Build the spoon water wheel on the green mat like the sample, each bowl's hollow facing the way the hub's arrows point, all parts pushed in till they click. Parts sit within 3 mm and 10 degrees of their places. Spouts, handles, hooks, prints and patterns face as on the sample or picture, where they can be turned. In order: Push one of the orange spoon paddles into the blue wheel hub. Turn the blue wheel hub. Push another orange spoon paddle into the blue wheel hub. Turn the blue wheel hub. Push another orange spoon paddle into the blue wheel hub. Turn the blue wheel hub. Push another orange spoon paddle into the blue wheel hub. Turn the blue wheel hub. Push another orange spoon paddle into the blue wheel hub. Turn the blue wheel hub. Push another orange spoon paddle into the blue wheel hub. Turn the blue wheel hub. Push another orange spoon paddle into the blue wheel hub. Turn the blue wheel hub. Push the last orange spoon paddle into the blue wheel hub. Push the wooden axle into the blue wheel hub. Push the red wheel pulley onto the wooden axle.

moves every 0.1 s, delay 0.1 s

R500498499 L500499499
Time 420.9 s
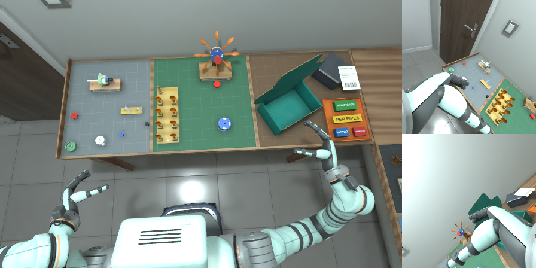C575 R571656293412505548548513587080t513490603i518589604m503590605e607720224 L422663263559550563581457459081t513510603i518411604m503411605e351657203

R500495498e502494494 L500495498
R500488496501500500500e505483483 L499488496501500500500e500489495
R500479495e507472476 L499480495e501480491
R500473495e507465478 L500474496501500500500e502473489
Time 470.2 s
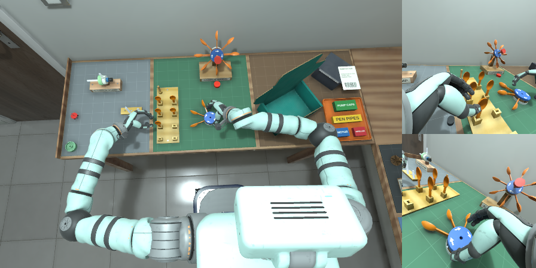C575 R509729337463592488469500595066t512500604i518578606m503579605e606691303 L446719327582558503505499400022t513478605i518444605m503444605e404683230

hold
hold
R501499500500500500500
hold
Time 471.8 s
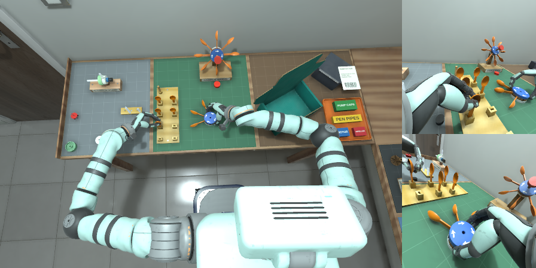C575 R510734337465592483457500590052t513507604i518573605m503570605e607691302 L452723327581558503505499400000t513468605i518453605m503456606e404685232

Rt501513499i500493500m500498500 L501497499t500497499i500501500m500503499
Rm500497500 L501490499t501492497i499503498m500505497
Ri500492499m500495499 L502482499501500500500t501488495i499505497m501506497
L504479497504504503500t501488495i499506497
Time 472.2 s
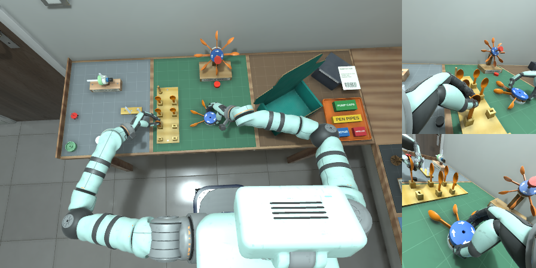C575 R510734337465592483457500590049t513509604i518572606m503570605e607691302 L452721327581558503505499400000t513466605i518455605m503456606e404684232

L508480496508509506500t501489496
Rt500511499 L511488495513513508500
L514496494516517510500t500494498i500504498m500504498
L515500494517518512500
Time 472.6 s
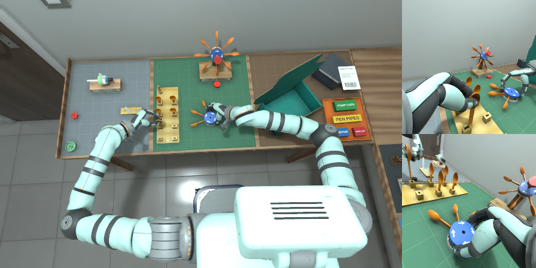C575 R510734337465592483457500590049t513509604i518571605m503569605e607691302 L456715326575566500488514402000t513465604i518455605m504457606e404683231

L516501494518518512500e506514507
L516501494518518512500t500493498
L515501493518518512500
L515501493517518512500
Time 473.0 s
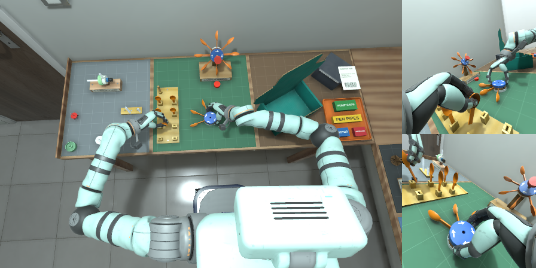C575 R510734337465592483457500590049t513509604i518571605m503569605e607691302 L462717324561579501458534416000t513466604i518454605m504457606e406690233

L516501493517519512500
L516501493517519512500
L515501493517518512500
L515501492518518512500
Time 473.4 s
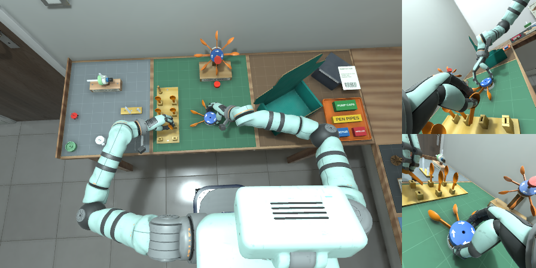C575 R510734337465592483457500590049t513509604i518571605m503569605e607691302 L468718321547588508430542443000t513466604i518454605m504457606e409695236

L516501492518518512500
L518503491517518512500
L520505490517518512500
L523506490517518512500
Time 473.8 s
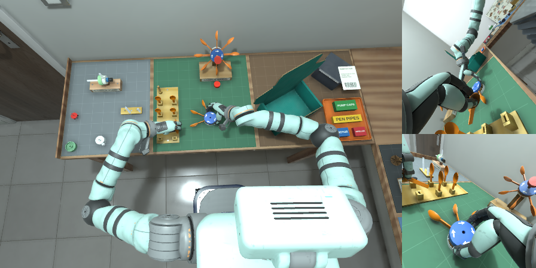C575 R510734337465592483457500590049t513509604i518571605m503569605e607691302 L475720318533592522410538477000t513466604i518454605m504457606e411698239

L525508488517518512500
L528511486517518512500
L530512486517518512500
L531512486517518512500
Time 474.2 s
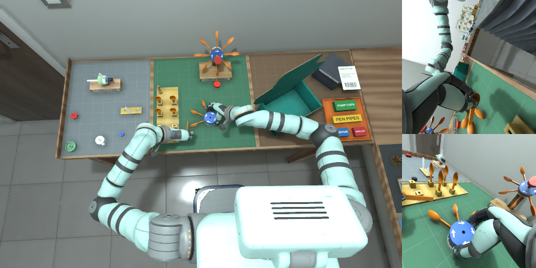C575 R510734337465592483457500590049t513509604i518571605m503569605e607691302 L486725314524589538403521512000t513466604i518454605m504457606e414703242

L530513486516517511500t500491497i499506498m500505498
L524514491513513508500t500490496
L518515496509509506500i499507498
L511515500504505503500t500492497i500506498
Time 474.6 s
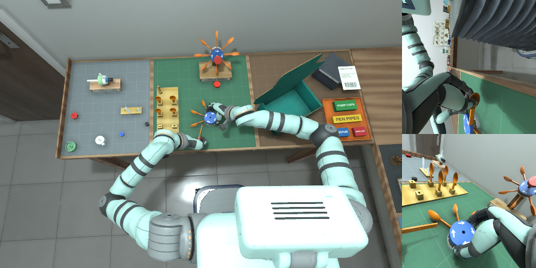C575 R510734337465592483457500590049t513509604i518571605m503569605e607691302 L497732310522582553407501537000t513465604i518454605m503457606e420709245

L505512502501502501500t500494498i500505498m500504498
L502507501
L501501500
hold
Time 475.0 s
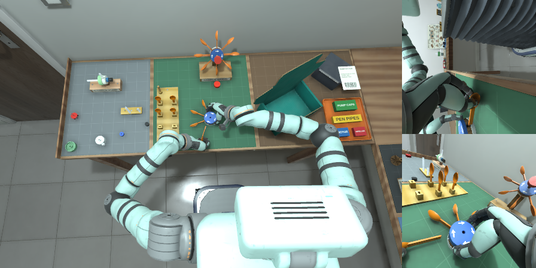C575 R510734337465592483457500590049t513509604i518571605m503569605e607691302 L500737311522581554408499540000t513466604i518455605m503457606e423712245

hold
L500498501502506502500e502500506
L501498503504511504500
L502498505502508503500
L503498506
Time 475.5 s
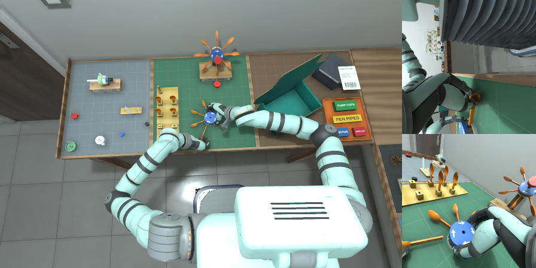C575 R510734336465592483457500590049t513509604i518571605m503569605e607691302 L500737312524580554412495547000t513466604i518455605m503457606e423712248

L504498505
L503498503
L502498502
hold
